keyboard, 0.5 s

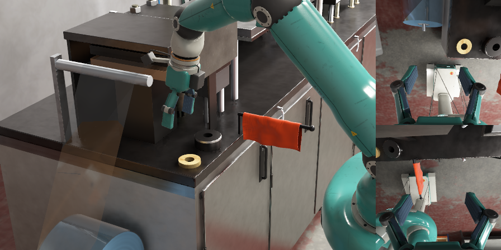R 204 482 1655, 0 100 0, 51 0 86, 96. L -44 603 1318, -15 98 9, 50 0 86, 78. Camera 783, -2 43 90, 100 4 0

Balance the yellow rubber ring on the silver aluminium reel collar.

L> d35 f78 w73 i4 j7
